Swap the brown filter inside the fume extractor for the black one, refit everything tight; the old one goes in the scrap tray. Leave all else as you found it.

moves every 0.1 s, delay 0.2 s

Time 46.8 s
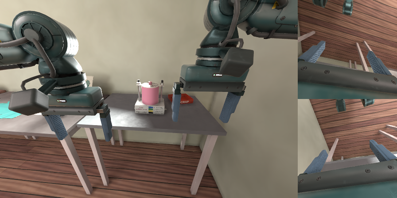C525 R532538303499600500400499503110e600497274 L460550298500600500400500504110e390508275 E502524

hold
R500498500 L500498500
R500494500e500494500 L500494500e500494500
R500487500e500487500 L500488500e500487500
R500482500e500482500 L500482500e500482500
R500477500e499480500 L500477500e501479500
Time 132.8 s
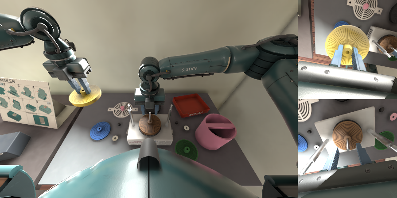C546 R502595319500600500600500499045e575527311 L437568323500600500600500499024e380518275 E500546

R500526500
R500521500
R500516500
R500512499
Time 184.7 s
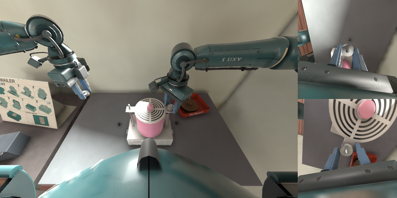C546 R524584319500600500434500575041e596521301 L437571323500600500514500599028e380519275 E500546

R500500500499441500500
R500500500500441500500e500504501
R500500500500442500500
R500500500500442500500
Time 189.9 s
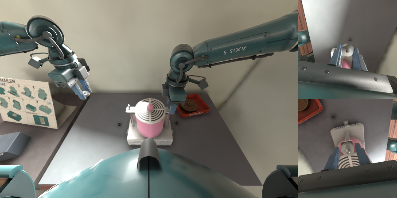C546 R524585319500600500511500401041e591505298 L437571323500600500514500599028e380519275 E500546

R500501500499442501500
R500500500500441500500
R500500500500442500500
R500500500499442500500e502508502
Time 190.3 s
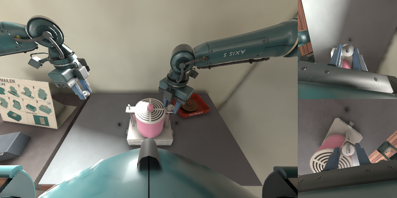C546 R524585319500600500580500440041e593510299 L437571323500600500514500599028e380519275 E500546

R500500500499441500500
R500500500500441501500
R500500500500441501500
R500500500500442500500e502506501
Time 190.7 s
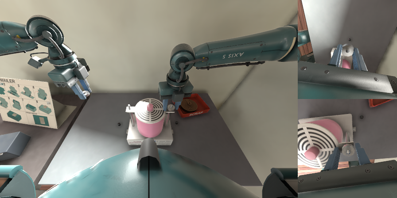C546 R524585319500600500597500525041e595514300 L437571323500600500514500599028e380519275 E500546

R500500500500442500500
R500500500499441500500
R500500500499442500500e500506502
R500500500500442500500
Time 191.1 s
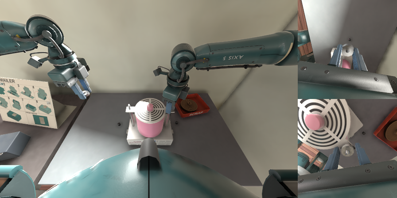C546 R524584319500600500541500591041e596517300 L437571323500600500514500599028e380519275 E500546

R500500500500442501500
R500500500499442501500
R500500500499442500500e500504501
R500500500500442500500
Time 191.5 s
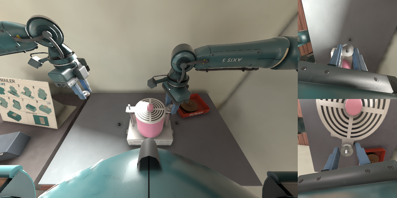C546 R524585319500600500455500589041e597521301 L437571323500600500514500599028e380519275 E500546

R500500500500442500500
R500500500499442500500
R500500500500441500500e499503501
R500500500500442500500
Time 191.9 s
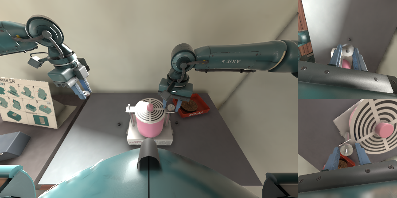C546 R524585319500600500403500523041e597523302 L437571323500600500514500599028e380519275 E500546

R500500500500450500500
R500500500499460500460
R500500500499477500500
R500500500500492500500
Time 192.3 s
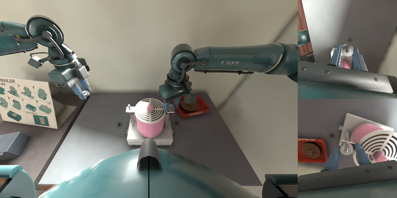C546 R524585319500600500416500445041e597526302 L437571323500600500514500599028e380519275 E500546

hold
hold
hold
R500500500500518500500
R500500500500536500500e500494499
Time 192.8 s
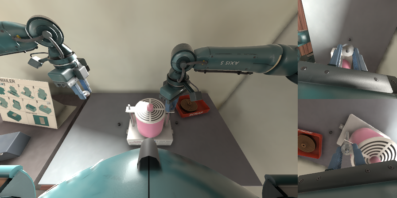C546 R524585319500600500424500435028e597526302 L437571323500600500514500599028e380519275 E500546

R500500499501548500500
R499500499501555500500
R499500499500557500500
R498500499500558500500e499493499
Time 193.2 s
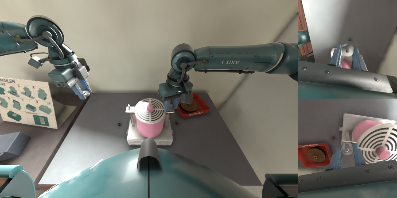C546 R524585319500600500403500476028e597525302 L437571323500600500514500599028e380519275 E500546

R498500499500558500500
R497500499500558499500
R497500499500558499500e497492500
R497500500501558500500
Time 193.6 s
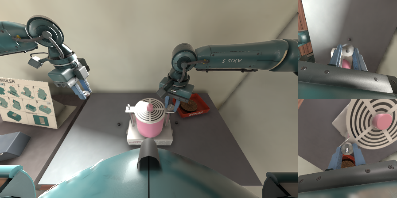C546 R525585319500600500420500559028e597522301 L437571323500600500514500599028e380519275 E500546

R496500500501558500500
R496500501501559500500e496492500
R496500501501559500500e497491499
R496500502501559500500e497492499
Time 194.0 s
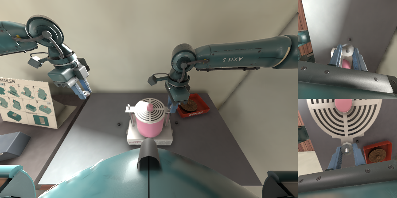C546 R525585319501600500495500600028e596520301 L437571323500600500514500599028e380519275 E500546

R496500502502558500500e497492499
R496500503502559500500e497491499
R497500503502558500500e497492499
R497500503502557500500
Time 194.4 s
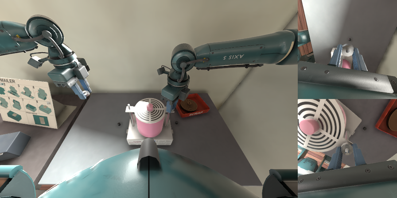C546 R525585318501600499575500566028e595516300 L437571323500600500514500599028e380519275 E500546

R498500503502551499500
R498500503502543499500e495491499
R499500503501525499500
R499500503
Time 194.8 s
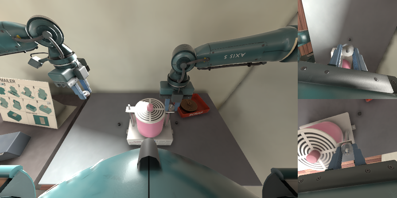C546 R524585318500600499599500489028e595513300 L437571323500600500514500599028e380519275 E500546

R499500503501501500500
hold
hold
R499500503501518499500
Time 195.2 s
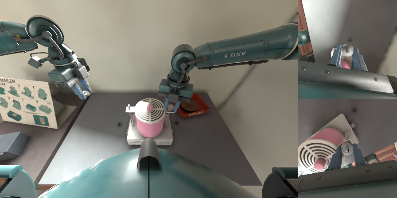C546 R524585318500600499594500467028e595512299 L437571323500600500514500599028e380519275 E500546

R499500503501536499500
R499500503501542499500
R500500503501540499500e495490498
R500500503501525499500
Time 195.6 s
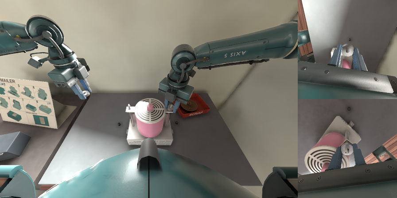C546 R524585318500600499577500436028e594511299 L437571323500600500514500599028e380519275 E500546

hold
hold
hold
R500500502501519500500
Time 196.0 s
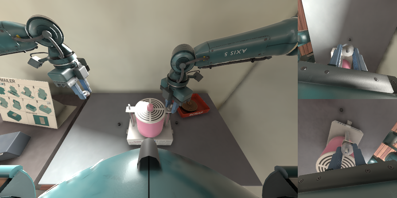C546 R524585318500600500555500417028e593508298 L437571323500600500514500599028e380519275 E500546

R500500502501537500500
R500500502500543499500
R500500502500541499500
R500500501500528500500
